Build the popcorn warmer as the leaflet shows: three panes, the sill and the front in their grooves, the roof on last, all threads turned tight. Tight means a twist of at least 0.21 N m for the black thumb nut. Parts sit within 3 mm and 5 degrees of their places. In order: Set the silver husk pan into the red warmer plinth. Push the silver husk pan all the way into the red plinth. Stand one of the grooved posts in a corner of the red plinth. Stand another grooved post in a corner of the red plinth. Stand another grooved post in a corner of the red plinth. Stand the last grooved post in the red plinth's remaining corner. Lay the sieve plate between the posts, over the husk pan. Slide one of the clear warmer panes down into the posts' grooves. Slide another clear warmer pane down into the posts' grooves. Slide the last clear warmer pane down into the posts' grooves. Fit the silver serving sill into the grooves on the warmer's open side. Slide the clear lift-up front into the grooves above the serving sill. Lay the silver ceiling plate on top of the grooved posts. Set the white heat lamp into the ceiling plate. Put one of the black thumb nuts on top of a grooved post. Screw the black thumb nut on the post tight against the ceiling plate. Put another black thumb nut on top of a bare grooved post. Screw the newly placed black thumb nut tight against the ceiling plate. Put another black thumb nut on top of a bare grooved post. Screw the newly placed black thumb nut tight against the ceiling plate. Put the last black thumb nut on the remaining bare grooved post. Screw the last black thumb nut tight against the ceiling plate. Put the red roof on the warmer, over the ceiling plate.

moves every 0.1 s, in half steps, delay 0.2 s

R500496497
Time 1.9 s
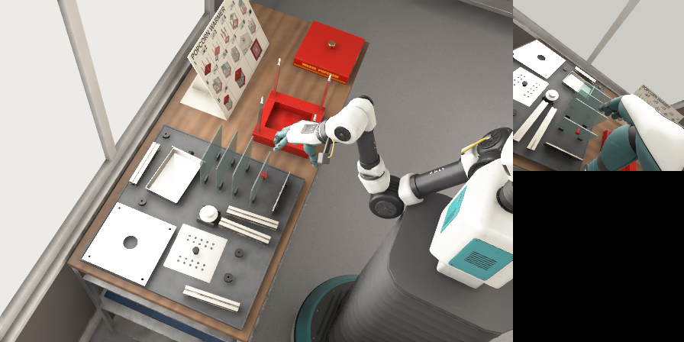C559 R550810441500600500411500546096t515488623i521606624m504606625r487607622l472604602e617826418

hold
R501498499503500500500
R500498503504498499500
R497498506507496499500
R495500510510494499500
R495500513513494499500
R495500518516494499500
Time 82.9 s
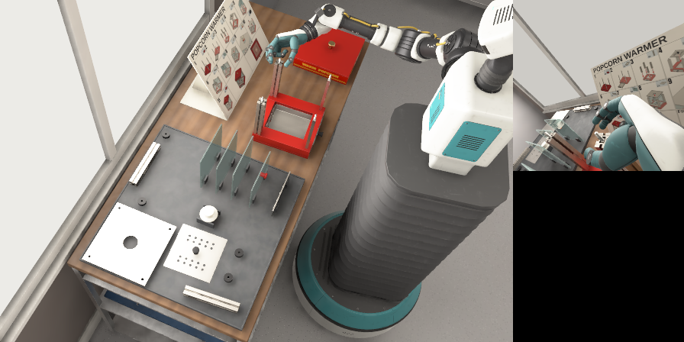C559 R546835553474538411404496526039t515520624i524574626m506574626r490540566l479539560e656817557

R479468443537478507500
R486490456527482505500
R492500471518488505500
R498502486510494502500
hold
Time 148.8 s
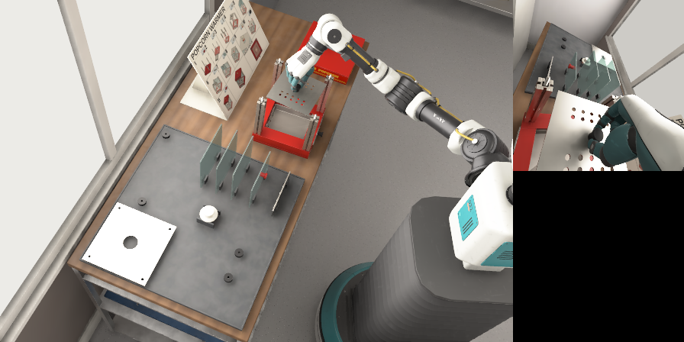C559 R561845527497600497423496437003t516534623i516560625m507545562r490543555l478542551e643822503

R502586496501498499500
R503580497501496499500
R503568497500496500500
R503552497500494500500
R503538497
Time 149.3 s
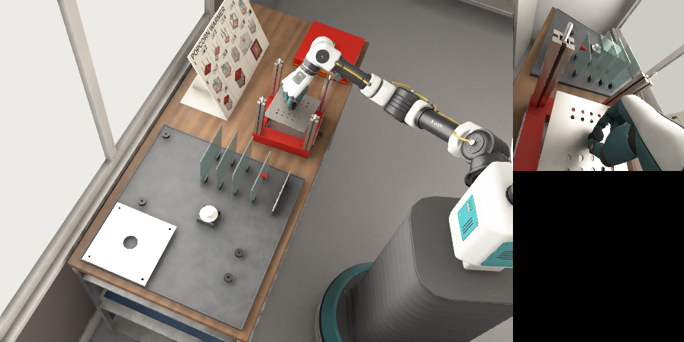C559 R561869527499600497424497435003t516534624i516559625m507545562r490543555l478542551e641828499

R503522497501496501500
R503510497
R503502497500498500500
hold
hold
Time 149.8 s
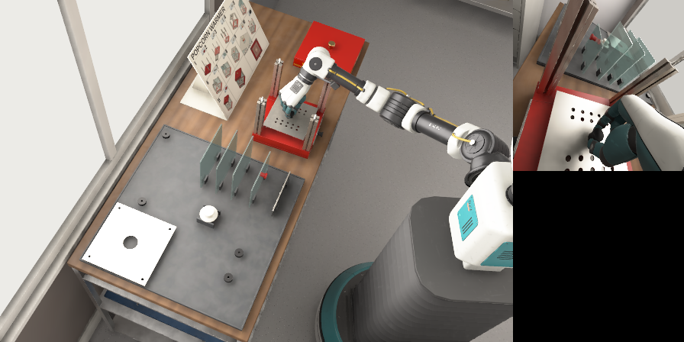C559 R561878528498600497426497433003t516534624i516559625m507545562r490543555l478542551e639830497

R504494496
hold
hold
hold
R503498497
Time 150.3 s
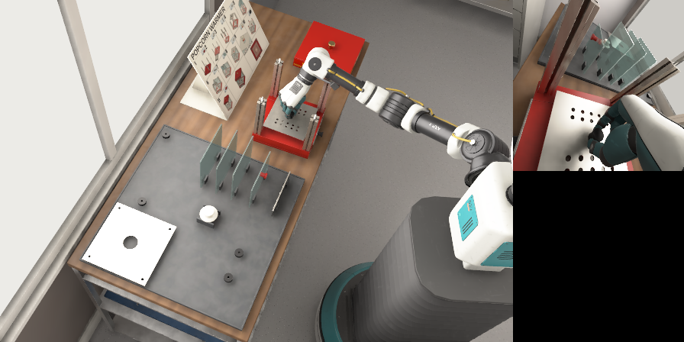C559 R561878527499600497426497433003t516534624i516559625m507545562r490543555l478542551e639830497

R503504497501498501500
R502508496500496503500
R502510496500496503500
R502506496500496503500
R502504496
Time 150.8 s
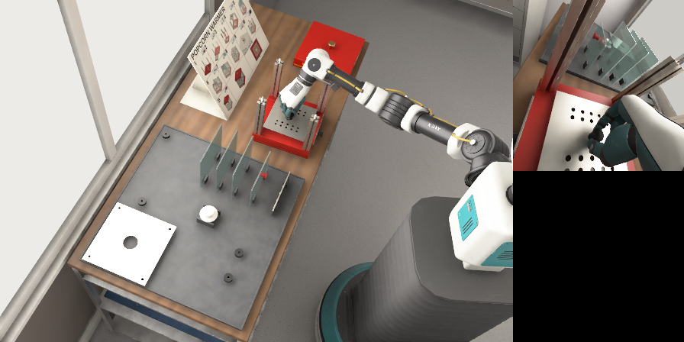C559 R561881527497600497428496431003t516534624i516559625m507545562r490543555l478542551e638830496

hold
R503496497
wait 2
R504498496t501509498i502491497
Rt500499500i500499500
Rt500498500i500502500
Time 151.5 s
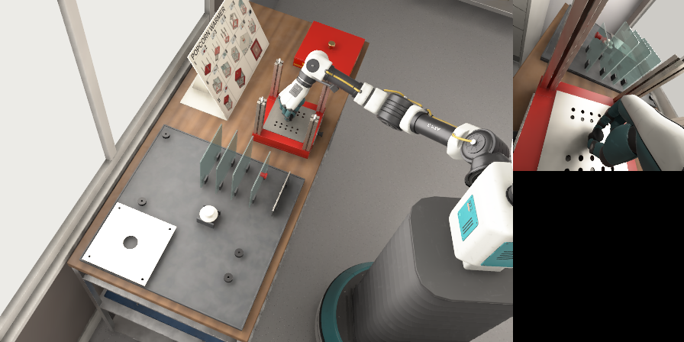C559 R561882527497600497428495430003t516534624i516559625m507545562r490543555l478542551e637830496

R503498497t500496500i499504500
Rt500492500i500508500m500500502r500499502l500499501
Rt499489501i499509500m500497504r500496504l501497503
Rt499489501i500506500m500499507r500499505l500499504
Rt499490501m500500506r500499503l500499503
Rt499492500m500500506r500500506l500500506
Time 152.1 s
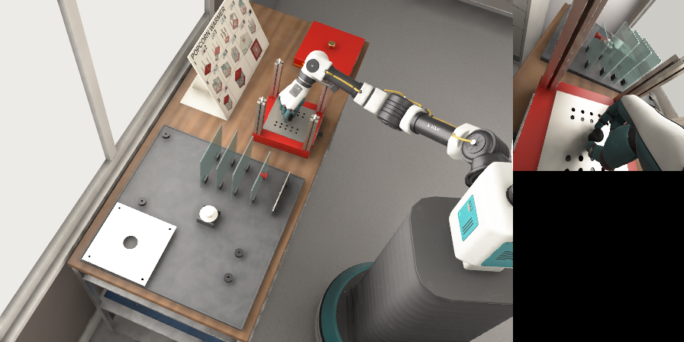C559 R561882527497600497428496430014t516527624i515569625m507543565r490541558l478540553e637830496

Rt499493500m500500505
Rr500499505
Rt499496501r500500502
Rt499498501
hold
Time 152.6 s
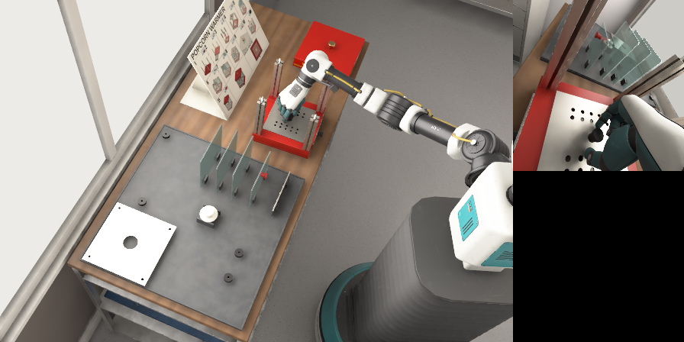C559 R560882527497600497428496430022t515520624i515570625m507543573r490540566l478540559e637829496

Rt500499501
Rt500500501
R504492499
R504482496t499500500
R504468496t500502500
R503456497
R503456497t501502499
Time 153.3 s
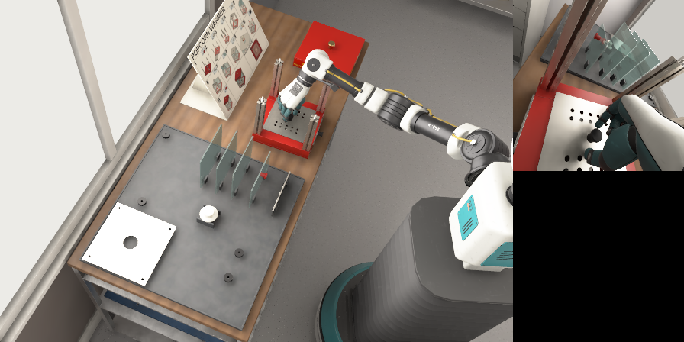C559 R561879527497600497428496430021t515521625i515570625m507543574r490540566l478540559e638829497

R502464496
R502476496
hold
R503494497
hold
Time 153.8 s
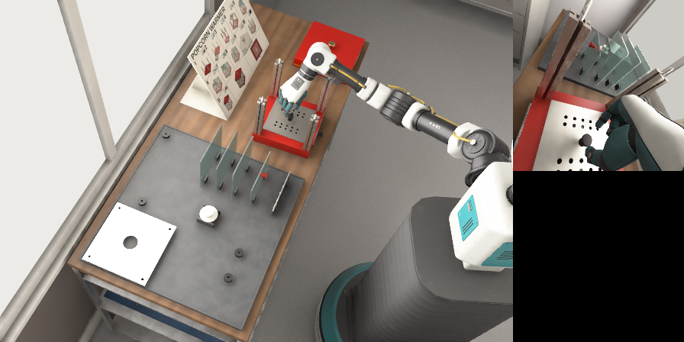C559 R561872527497600497428496430019t515523624i515570625m507543574r490540566l478540559e639828498

hold
Rt500499501i500502501m500500502
Rt499492502i500509502m499499510r500500503l501499501
Rt499480502i502522502m498511532r499501525l502496513
Rt500472500i503529499m496540547r496527551l499509538
Rt501474497i505524497m498560539r497554551l493541547
Rt501483497i504514497m499552519r498564529l491563530
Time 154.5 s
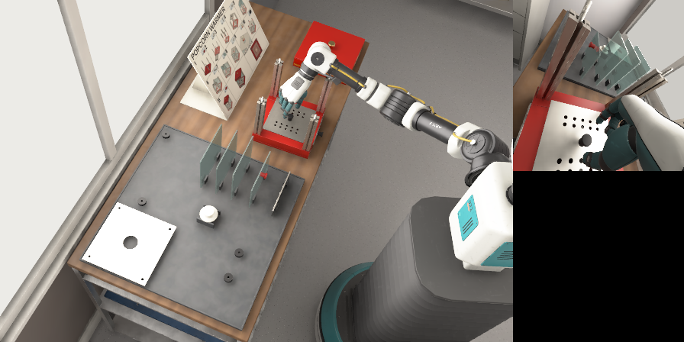C559 R561872527497600497428496430053t514505626i517592627m505553606r489541593l480536575e639828498

Rm501525503r501536508l492553507
Rm501510499r501516498l499527495
Rr500507498l501511495
hold
hold
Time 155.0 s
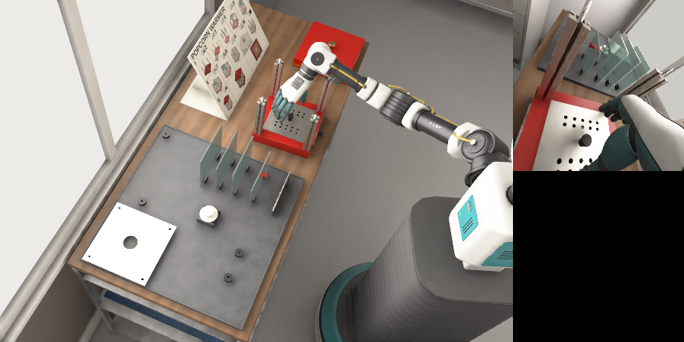C559 R561872527497600497428495430096t515488623i521605624m504605625r488603622l471601604e639828498

hold
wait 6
R503486497t500508501i500496501m500494500r500494500l500497502
R503472497t500517501i500488501m500487500r500487500l500491505
R503452497i500487501m500487500r500487500
R503436497t499513500i500489500m500487500r500487500l501491504
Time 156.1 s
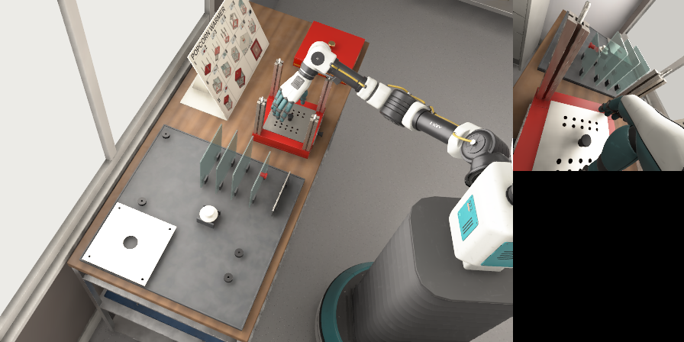C559 R561870527497600497428496430090t516495624i521600626m504600625r487600621l472601604e640827499

R503420497t499514500i500489500m500487500r500487500l501491503
R503412494t500515500i500489500m500488500r500487500l500491502
R502410493t500514500i500489500m500488500r500487500l500487501
R499414490501502499500t500511500i500489500m500488500r500488500l500488500
R491422481503508500500t500509500i500488500m500488500r500488500l500489500
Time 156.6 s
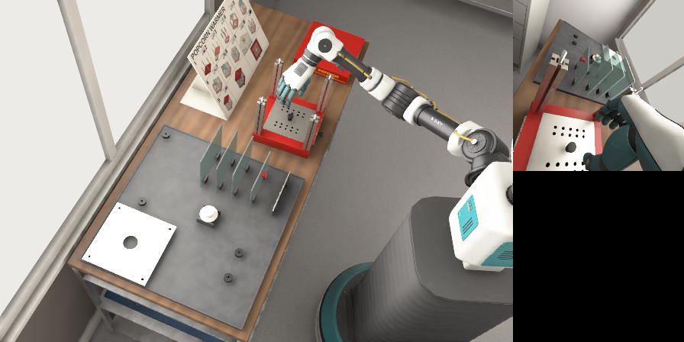C559 R561850527497600497428496430048t515518624i521581626m504580625r488579621l472584609e640822502

R481432468503514500500t500507500i500487500m500489500r500490500l500489500
R472444452506522500500t501502499i500497499m500499500r500496500l500494500
R462454439508528500500t500501500i500495500m500497500r500498500
R457464431508532500500t500503499i500496499r500499500l500497500
R453470429508534500500t501511498i500491499m500495499
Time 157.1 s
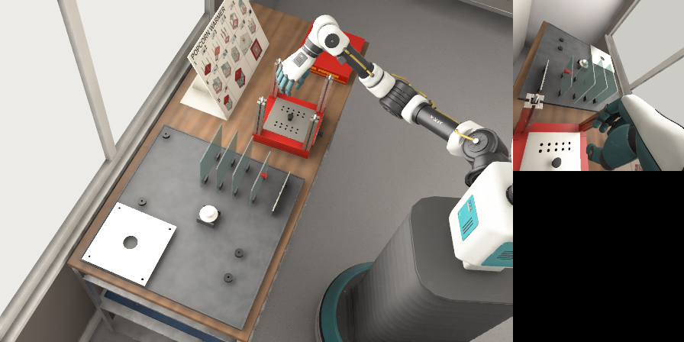C559 R554835518497600502419499442027t515527624i521569625m504569625r488567621l472570609e636822500

R451478428510536502500t500501500i500498500m500499500l500498500
R450484426510536502500t501506498i500497499m500498499
R451490425510536502500t499495502i500503501m500500501
R451496425510536502500
R450504426511536500500
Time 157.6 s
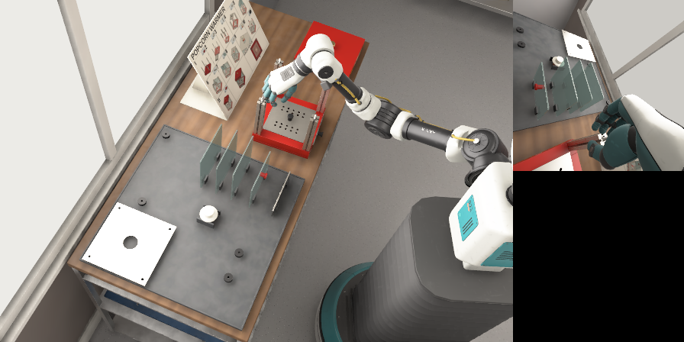C559 R541830500498599511404502471016t516533623i521562625m504565625r488566621l472568609e622831482

R450512426511536500500
R451518428511534500500
R453524429510534499500
R454532431510534499500
R457536436511532500500
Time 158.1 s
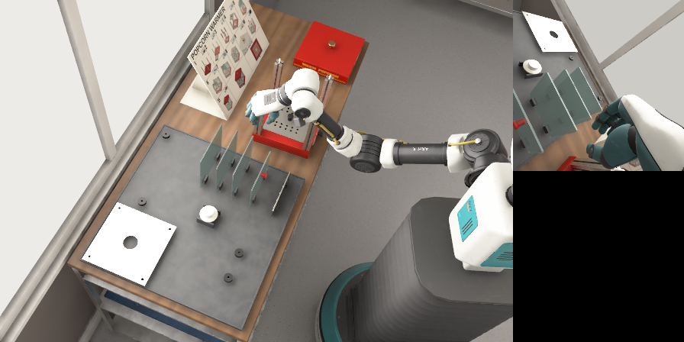C559 R528834482503598518400502503022t515528625i521565626m504565626r488566621l472568609e608834454

R461536441511528500500
R468530448508524500500
R476522462506518500500
R485514476504512502500
hold
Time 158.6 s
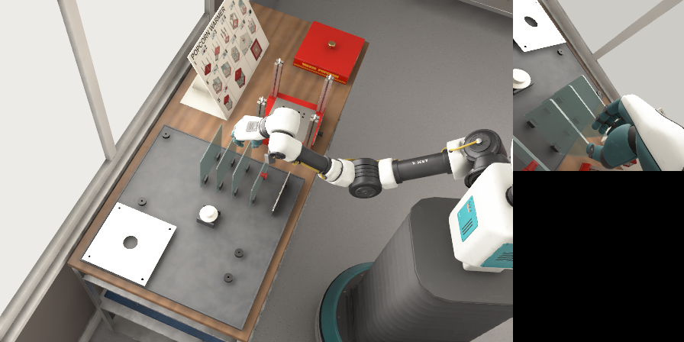C559 R518843468508597524404502527022t515528625i521565626m504565626r488566621l472568609e605833435

R502500496
hold
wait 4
R501498499
R500498500
hold
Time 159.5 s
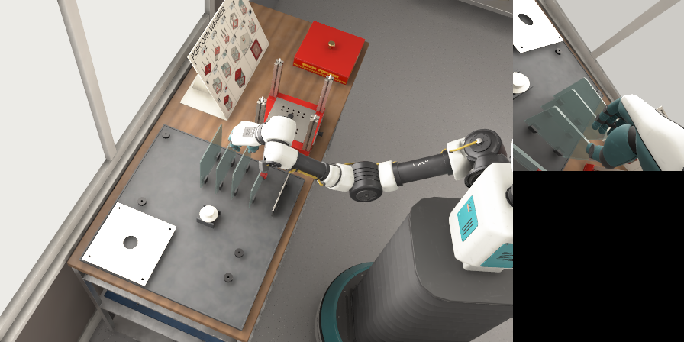C559 R517844467508597525404501529022t515528625i521565626m504565626r488566621l472568609e605833434

hold
R503496497
hold
R503500497
R503506497
R503516497
R501528499
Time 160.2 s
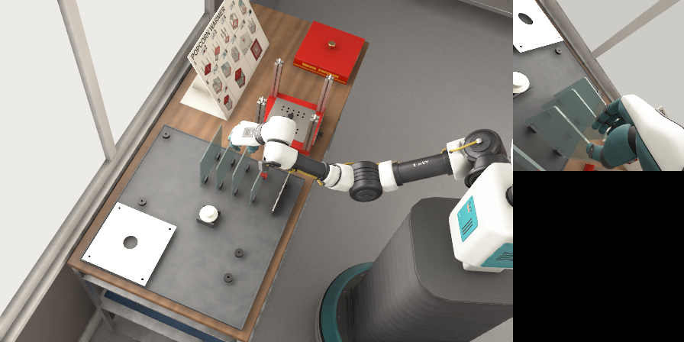C559 R517845467509596525404501529022t515528625i521565626m504565626r488566621l472568609e605833434

R501536499
R503538500
R501532499500502500500
R503522497
R503512497
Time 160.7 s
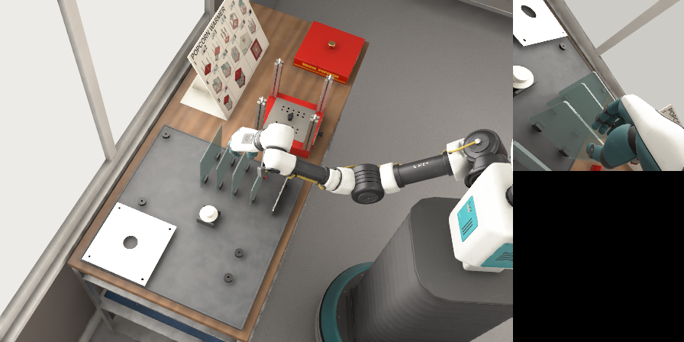C559 R517854468509596525405501530022t515528625i521565626m504565626r488566621l472568609e607837434

hold
hold
Rt500507500i500494500m500494500r500496500l500495500
hold
Rt500507500i500494500m500494500r500496500l500494500
Rt500506500i500494500m500494500r500496500l500494500
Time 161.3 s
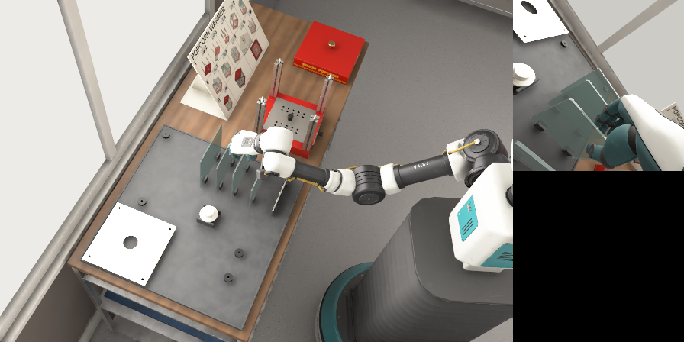C559 R517856468509597525405501530016t515531625i521562626m504562626r488564621l472565609e608838434

Rt500506500i500494500m500494500r500496500l500494500
Rt500506500i500493500m500494500r500496500l500494500
R503494497t500504499i500496499m500499499r500493500l500492500
R503486497t501513495i500492497m500497498r500491500
R501476499t503525488i499486493m500495496r500492500
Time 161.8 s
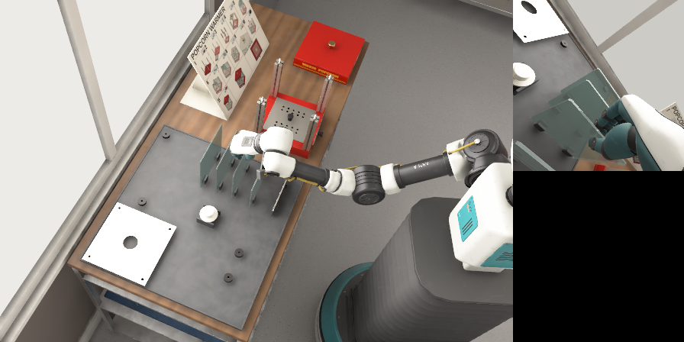C559 R517856468509597525405501530002t515538625i521555627m504554626r488558621l472556610e608838434

R500456497t504534482i499484491m500493496
R503446497t504532484r501496498
R503448497t503531485i498480491m501491497r501494497l501498500
R503464497
R501480499r501495498
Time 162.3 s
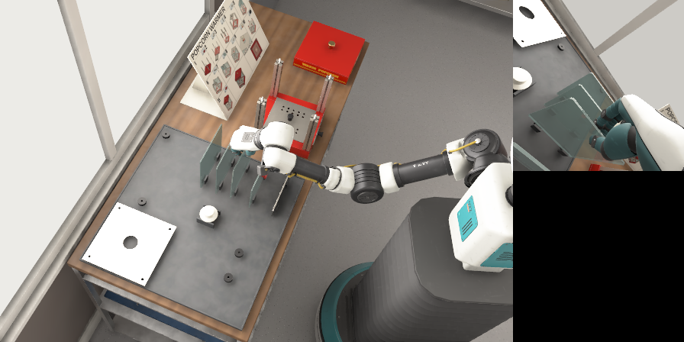C559 R517848467509597525405501530000t516541624i523555626m504553624r487551622l472551609e605834434

hold
hold
hold
R503480497
R503462497
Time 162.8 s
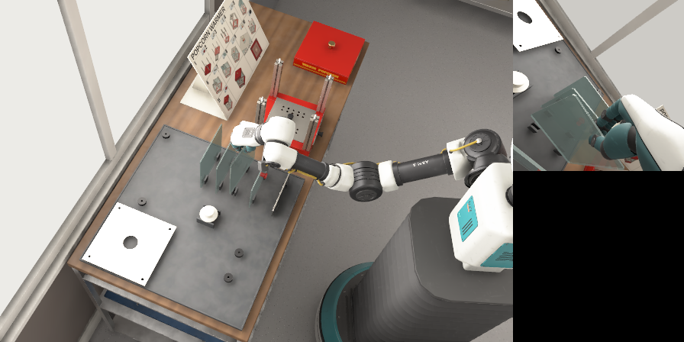C559 R517845468509597525405501530000t517541624i522555626m505552625r488549621l473549610e605833434

R502432496i498478490m500492496
R503408497
R504384502
R510376510499500501500
R519380529498500504500
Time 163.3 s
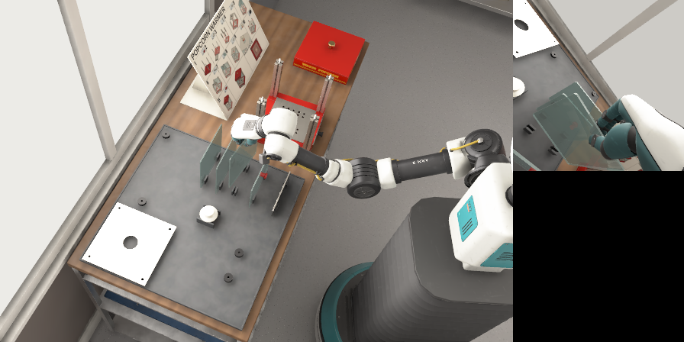C559 R517830468509597525405501530000t516541624i519555626m505552625r488548621l473549609e600823434

R531390548498502510500
R542406568498502513500t500530485i501477489m500492495r500499500
R551418584498502516500
R557434595501500516500
R561444599504498519500
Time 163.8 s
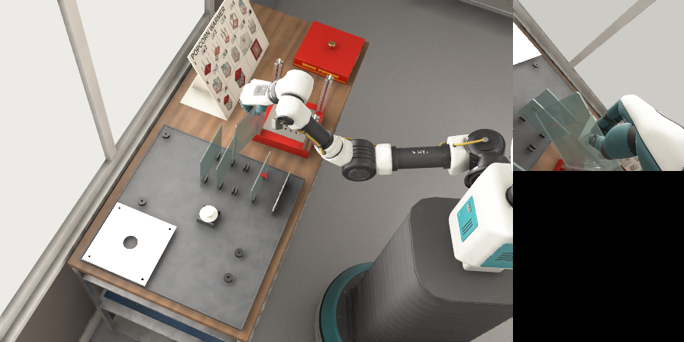C559 R523802480502597523405494531000t516541624i519555626m504552625r488548621l473549609e597813446

R562456601507496519500
R563468605509494516500
R565486607512490513500t500530485r500497499
R563500605515486513500
R561514597517486512500
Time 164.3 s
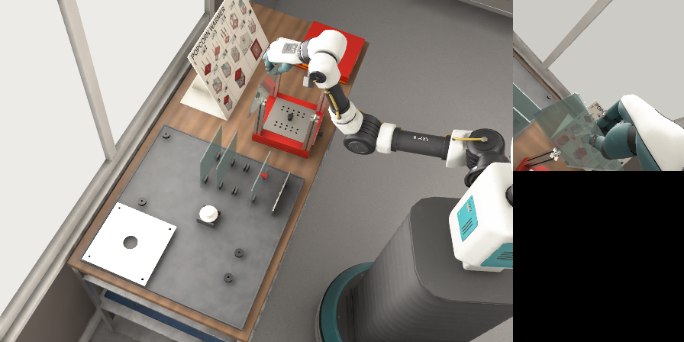C559 R538792507486595528406479527000t516541624i520555626m504552624r488548621l473549609e608817473

R553522582515486508500
R538526558513490505500
R523522533508492503500
R510516510
R503508500t499529485r501497498
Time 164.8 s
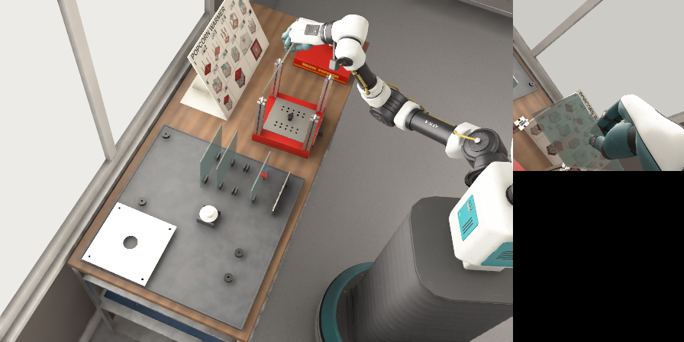C559 R551797529476589538406469513000t516541624i520555626m504552624r487548622l473549609e635823498

hold
hold
hold
R501498501500496500500
R499504501500492500500
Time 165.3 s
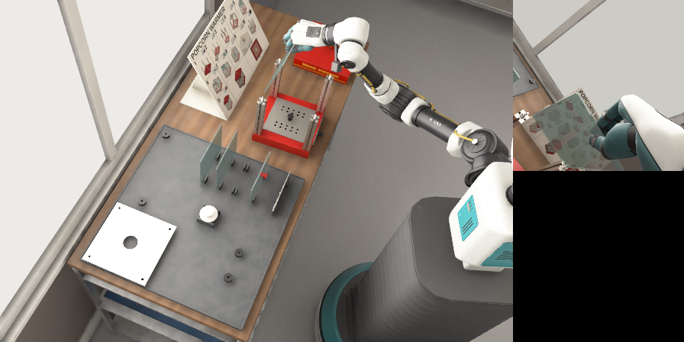C559 R551800530475589538406469512000t516541624i520555626m504552624r488548621l473549609e638823500

R497512503503490500500
R497518503503492500500t498529485m500492496r501498499
R499518499
R500514497500498500500
hold
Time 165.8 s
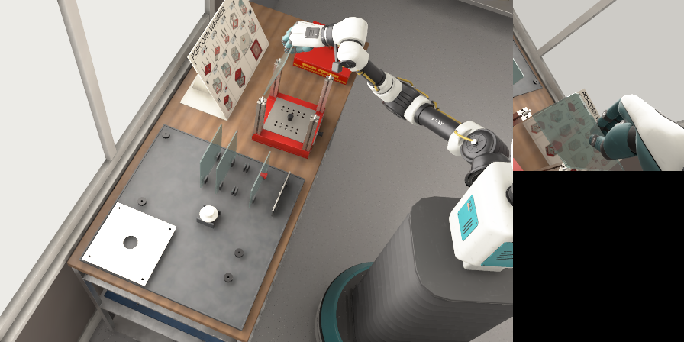C559 R550803532473589537405469505000t516541624i520555626m504552624r488548621l473549609e642823502

hold
hold
hold
hold
R502494496
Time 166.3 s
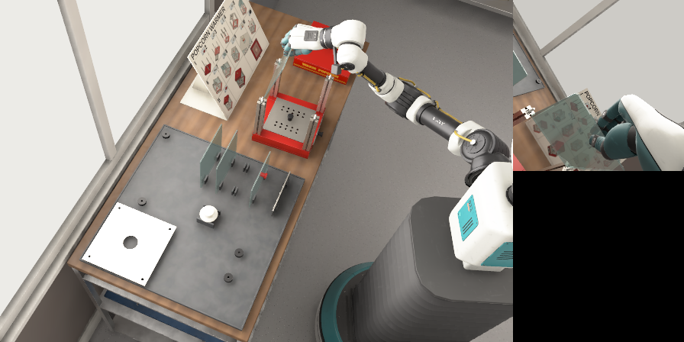C559 R550805531473589537405469505000t515541624i520555626m503552624r488549621l473549609e643823503

hold
Rt497529486r500498499
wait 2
R500494497
R499494496
R499494496501502501500
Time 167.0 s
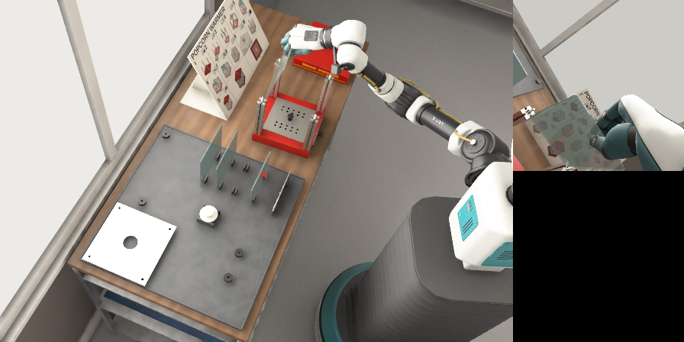C559 R550805531473589537405469505000t515541624i520555626m503552625r488549622l473549609e643823502

R499496496
R500496497
hold
hold
hold
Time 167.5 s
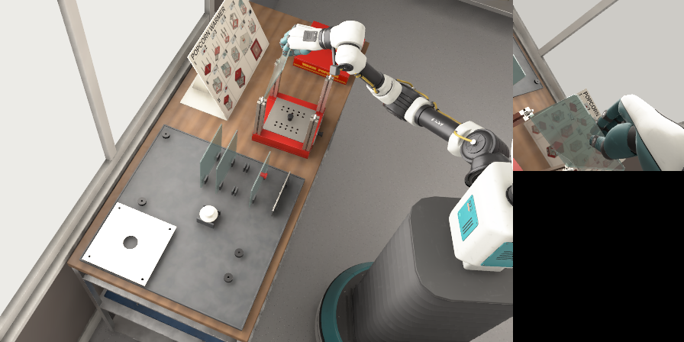C559 R549805531473589538405469506000t515541624i520555626m503552625r488549622l473549609e641824501

R502494496500504500500
R502494496500506500500
R502494496500506500500
R501494499500504500500
hold
hold
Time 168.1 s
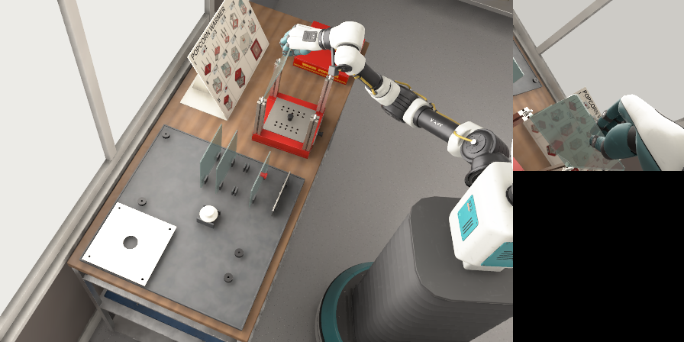C559 R549805531475589539405469509000t515541624i520555626m503552625r488549622l473549609e639825500

hold
hold
R502496496499500501500
R502498496
R503500497
R503502497
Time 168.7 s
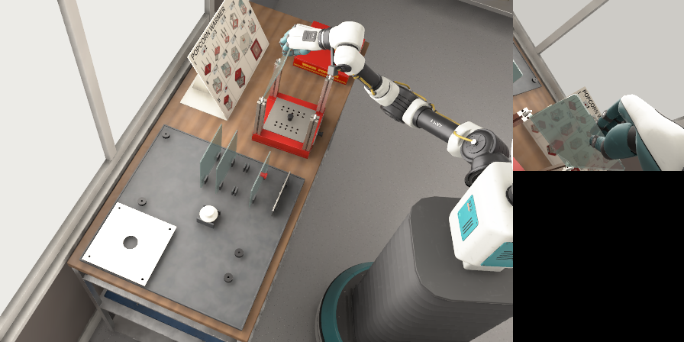C559 R549805531475589538405469510000t515541624i520555626m503552625r488549622l473549609e640825500

R503502497
R504500496t497529486m502491495
R506496495
R509496495
hold
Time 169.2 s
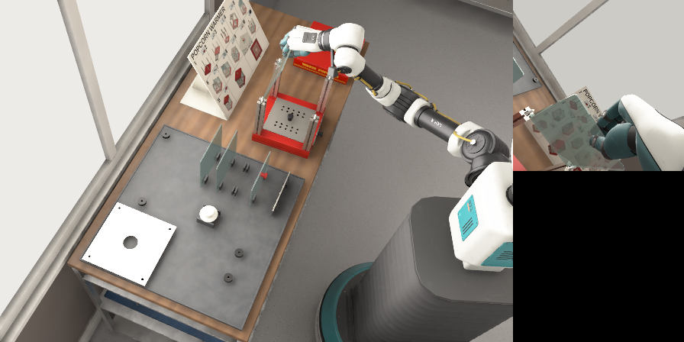C559 R550806531474589538405469510000t515541624i520554626m504552625r488549622l473549609e641825501

R499496501497500494500
R487494504496500487500
R473494506495500483500
R464494509494500479500
R459498512492500474500
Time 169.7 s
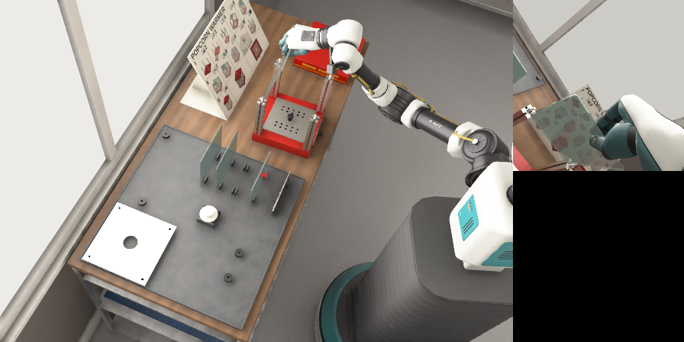C559 R548806532481592535403476511000t515540624i520554626m505552625r488549622l473549609e632824496

R459502512491500473500
R473502503493500481500
R489502497
hold
hold
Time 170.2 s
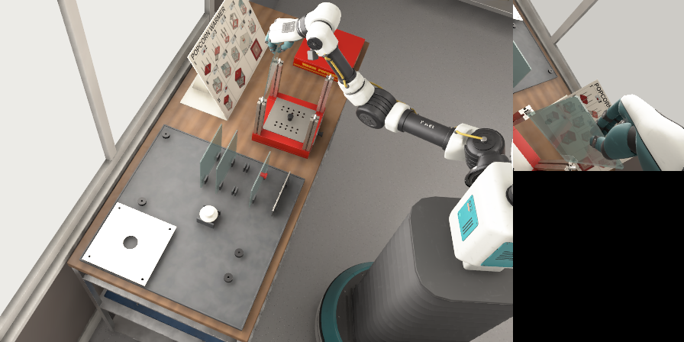C559 R540806535497596529401493512000t514540624i520554626m505552625r487550622l473549609e614812485

R500498494
R500492494
R503486494
R510480496501500504500
R521482494505500514500
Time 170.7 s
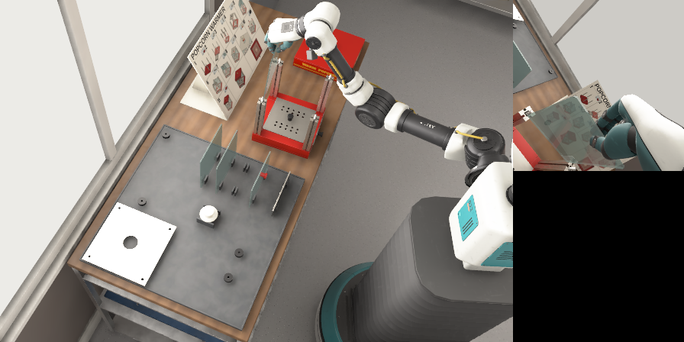C559 R540805534497596529401494511000t514540624i520554626m505552625r487550622l473549609e614812485

R534492490508500520500
R540500487509500524500
R540502484511500526500
R532502484508500523500
R522500485504500516500
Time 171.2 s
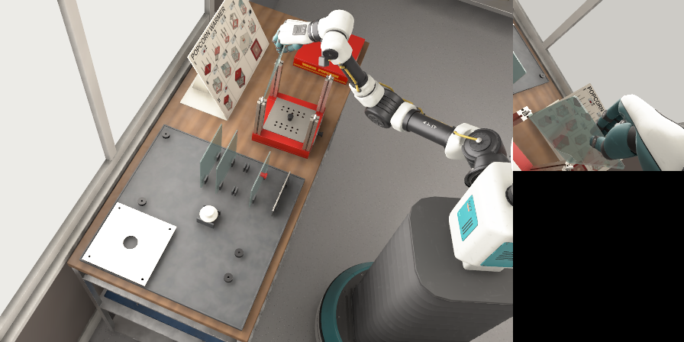C559 R547804533481591536403476511000t514540624i520554626m505552625r487550622l473549609e630823495

Rt499529486m500492495r501496498
R503496494
hold
hold
hold
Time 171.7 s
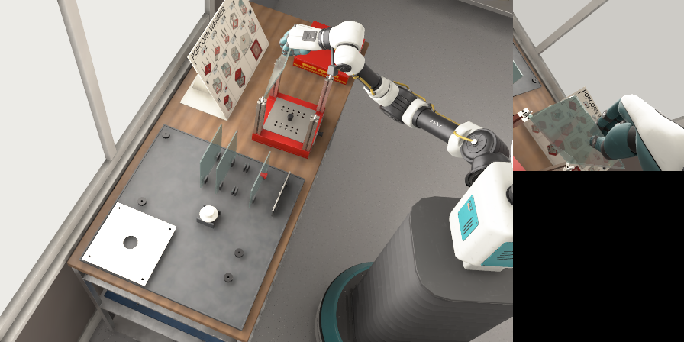C559 R549805531475589538405469510000t514540624i520554626m504552624r488550622l473549609e639825500

R504496499501500501500
R503496497
R504496496500504500500
R503494494500508500500
R503496494503508500500
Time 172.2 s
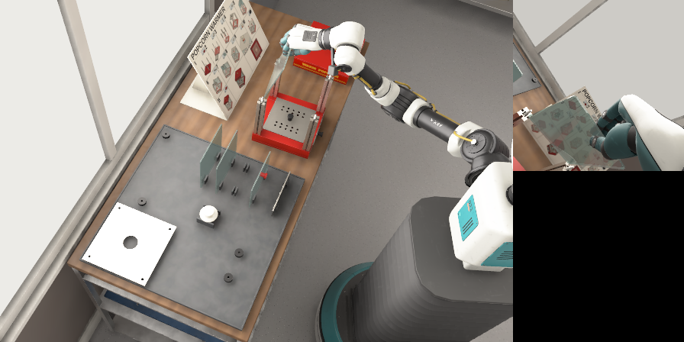C559 R550805531475589538406469511000t514540624i520554626m504552624r488550622l473549609e639825500

R502496496503506500500
R503496497
hold
hold
hold
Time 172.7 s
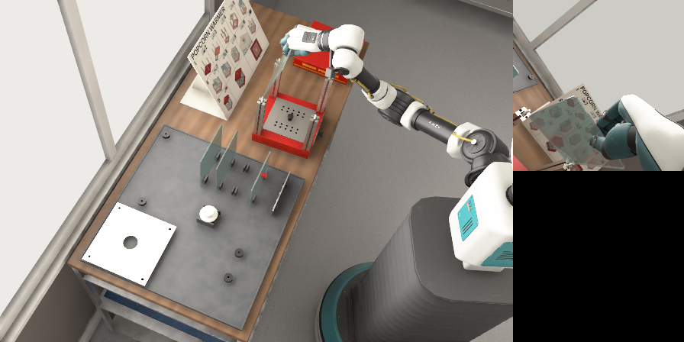C559 R550805531477589540406469515000t514540624i520554626m504552624r488550622l473549609e637826498

hold
R502496496
R500496494
R502496493499500501500
R503498494
R503500497
R501500499
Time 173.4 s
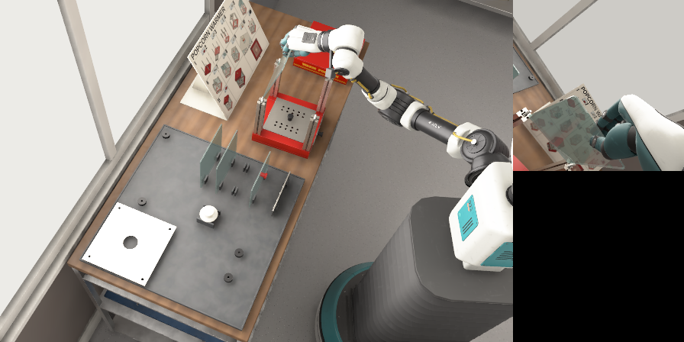C559 R550805530477589539406469515000t514540624i520554626m504552624r488550622l473549609e638826498

R503500497
R504500496
R506498495
R507496496
R506496497
